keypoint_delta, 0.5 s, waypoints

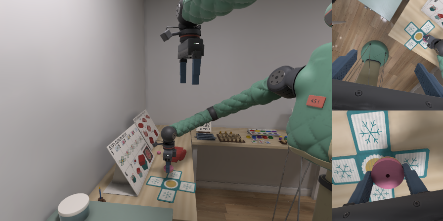R 14 524 870, 0 100 0, 12 0 99, 55. L 75 13 557, 0 100 0, -21 0 98, 110. Base. Camera 1457, 0 20 98, 100 0 0

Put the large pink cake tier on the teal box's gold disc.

R515521462500500503499501494 L500500500500500500500501500 B500500500
